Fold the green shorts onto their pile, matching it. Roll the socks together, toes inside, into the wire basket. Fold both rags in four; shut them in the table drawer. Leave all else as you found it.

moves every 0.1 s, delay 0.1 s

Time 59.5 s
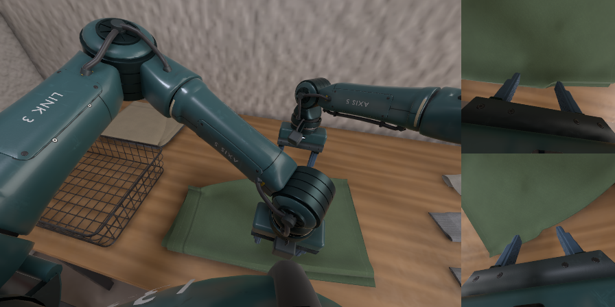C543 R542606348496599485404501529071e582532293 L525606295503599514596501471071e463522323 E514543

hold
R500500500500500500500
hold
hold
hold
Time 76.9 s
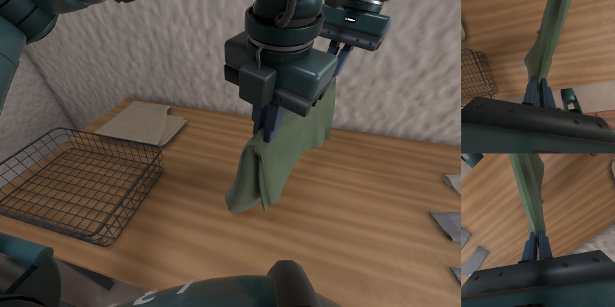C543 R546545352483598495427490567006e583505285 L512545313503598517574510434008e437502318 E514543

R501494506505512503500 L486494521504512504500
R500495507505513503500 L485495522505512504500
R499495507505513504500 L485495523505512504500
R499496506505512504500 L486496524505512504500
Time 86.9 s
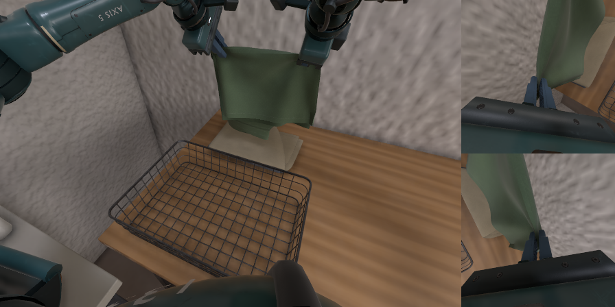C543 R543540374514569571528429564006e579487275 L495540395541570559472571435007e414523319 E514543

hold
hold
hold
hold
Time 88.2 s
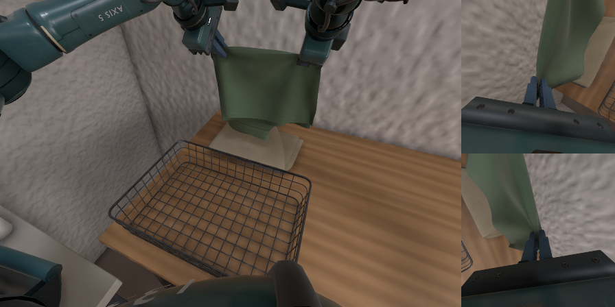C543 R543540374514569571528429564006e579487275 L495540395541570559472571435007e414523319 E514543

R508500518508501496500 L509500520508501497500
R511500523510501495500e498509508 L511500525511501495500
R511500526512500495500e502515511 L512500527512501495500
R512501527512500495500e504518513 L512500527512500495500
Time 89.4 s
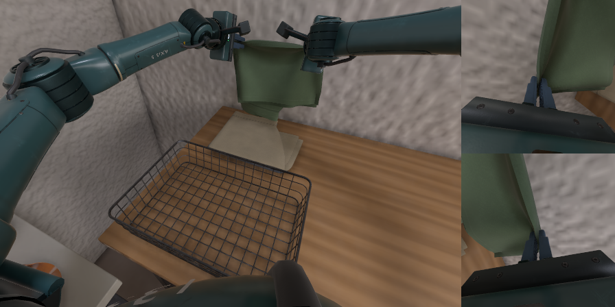C543 R556542404525530592512405528006e577507289 L509542425552530580487595472007e430534325 E514543

R511506523509500496500 L510505523510500495500
R509504518508500496500 L508505519508500496500
R507503516507500497500 L506504516507500497500
R507503514506501498500 L506501514506500497500
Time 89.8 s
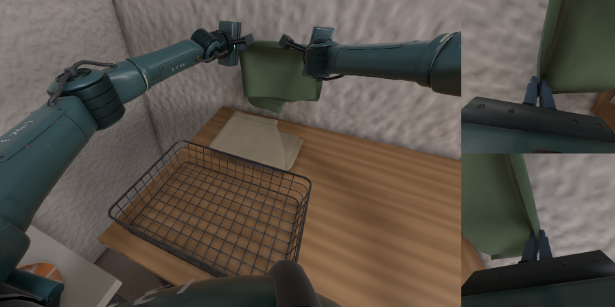C543 R560545414526516595506401515006e573517293 L513545435554516583493599485007e442539326 E514543

R505503511505501498500 L504500512505499498500
R504502508504500498500 L503497511505499498500
R503501506503500498500e494509503 L502499509504500499500e530513497
R503501504502500499500 L502504505
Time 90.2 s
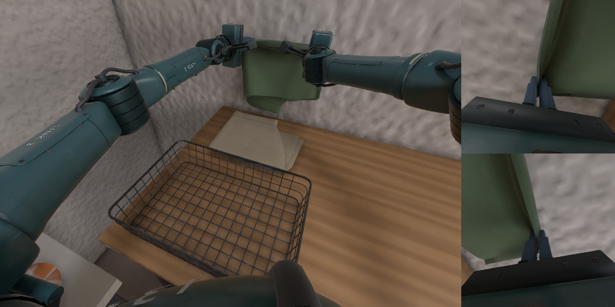C543 R562545419526509596504400508006e569523296 L515544440553508584497600492007e453541326 E514543

hold
hold
hold
hold
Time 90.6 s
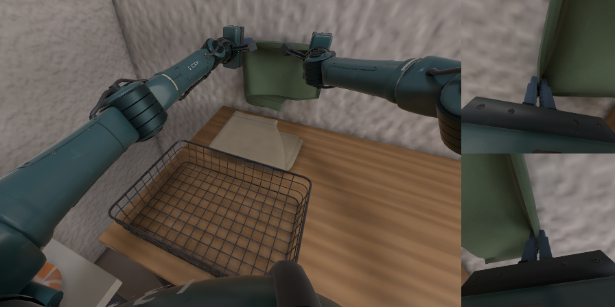C543 R563546420526507596503400507006e568525296 L516546441553507584497600493007e458544325 E514543

hold
hold
hold
hold
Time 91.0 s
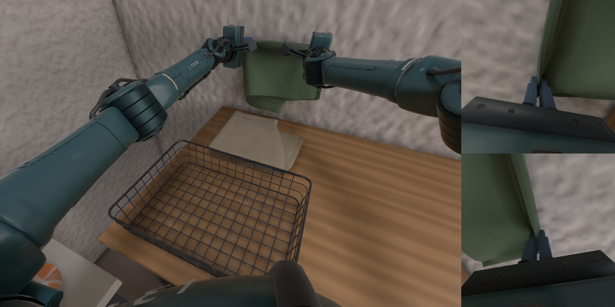C543 R563546420526507596503400507006e568525296 L516546441553507584497600493007e458543325 E514543

hold
hold
hold
hold
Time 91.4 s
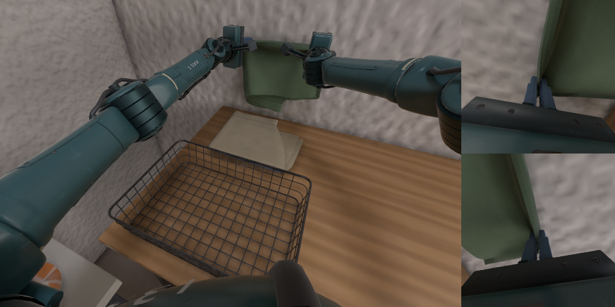C543 R563546420526507596503400507006e568525296 L516546441553507584497600493007e458543325 E514543

hold
hold
hold
hold
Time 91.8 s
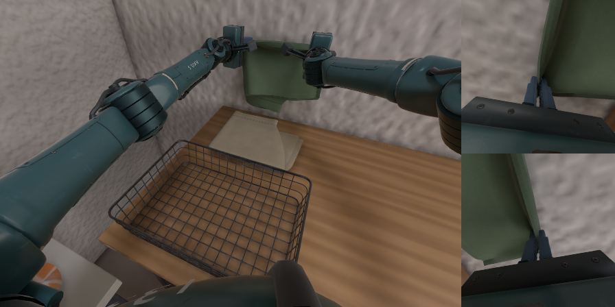C543 R563546420526507596503400507006e568525296 L516546441553507584497600493007e458543325 E514543

hold
hold
hold
hold
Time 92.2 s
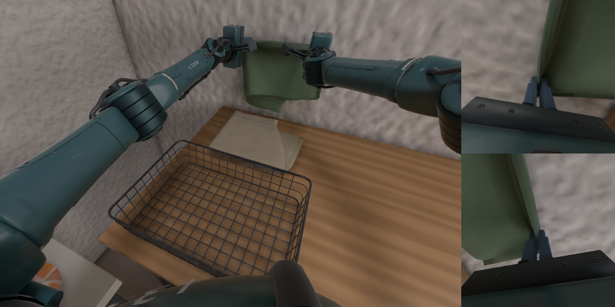C543 R563546420526507596503400507006e568525296 L516546441553507584497600493007e458543325 E514543

hold
hold
hold
hold
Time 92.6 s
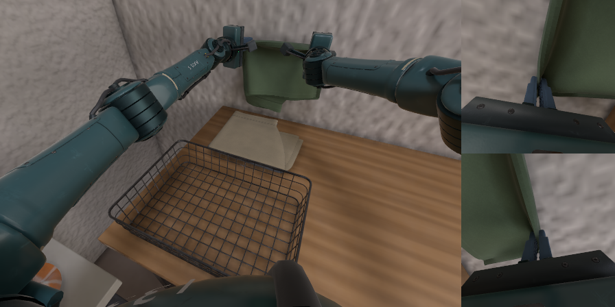C543 R563546420526507596503400507006e568525296 L516546441553507584497600493007e458543325 E514543

hold
hold
hold
hold
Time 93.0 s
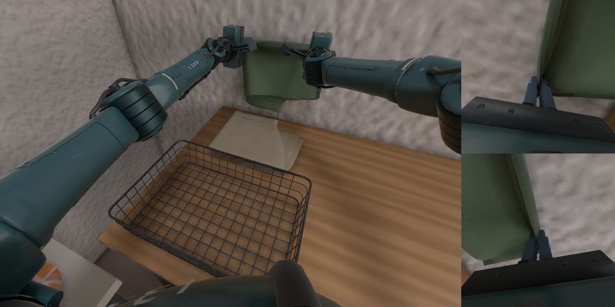C543 R563546420526507596503400507006e568525296 L516546441553507584497600493007e458543325 E514543

hold
hold
hold
R500505500499500501500 L499505500499500500500
R499512499498500501500 L498511500498500501500
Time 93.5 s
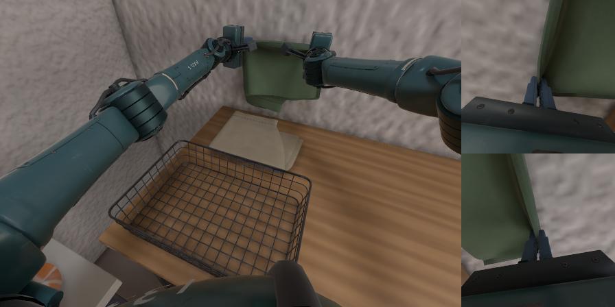C543 R563546420526507596503400507006e568525296 L516546441553507584497600493007e458543325 E514543

R499520498496501502500 L497520499496500502500
R498523497494501503500 L496523497494500502500
R497521494494500503500 L495521493494500502500
R496518490494500502500 L494518490494499503500
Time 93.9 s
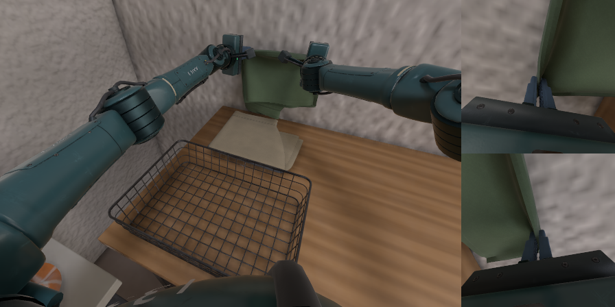C543 R562555419526515595507401514006e568528296 L515554440553515583494599486007e456545325 E514543

R495515487495500502500 L494519487494499503500e471492504
R494514485495501502500 L493518486494500502500e472495501
R494514485495501502500 L492517484494500502500e473501501
R493515484494500503500 L491517483494500503500e473505498
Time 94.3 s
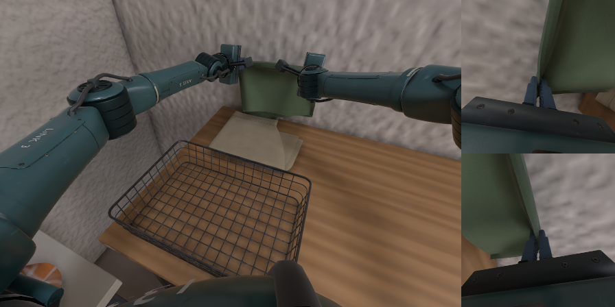C543 R560562414525523594509403521006e572526295 L512561435553523582491597479007e445543326 E514543

R492517482493500503500 L491518482494500503500e475505498
R492518481493500503500 L490518481493500503500e476505497
R492519481493500504500 L490518480492499503500e478504497
R493518482492500504500 L491518480492499504500
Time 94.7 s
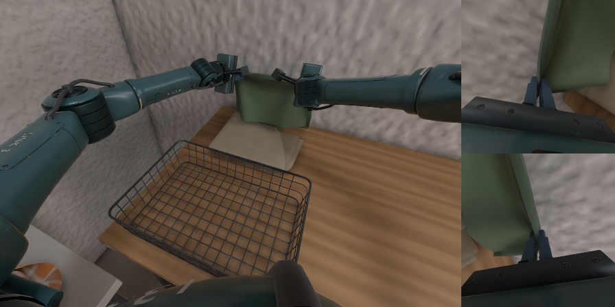C543 R556569406524533591513406531006e576523294 L509569428552533579487594470007e434545325 E514543

R493519481492500503500 L491520481492500504500
R492519481492500503500 L491519481492500504500
R492519481492501504500 L491519480492500504500
R492518481492501504500 L491519480492500504500
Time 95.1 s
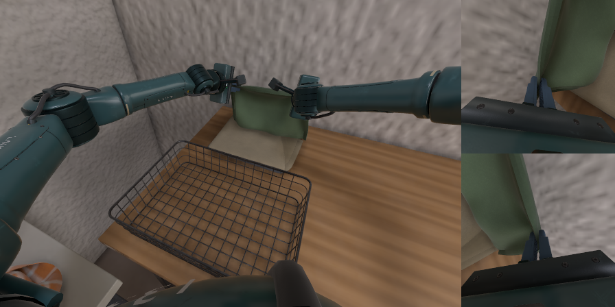C543 R553577398522544587518411541006e579522293 L506577420549544575482590459006e427546324 E514543

R491518481492500503500e502494497 L491519481491500503500
R491518481491500503500e502496498 L491519481491500504500
R491518481491500504500e502498499 L491518480491500504500
R492519481490500504500 L492518481491500504500
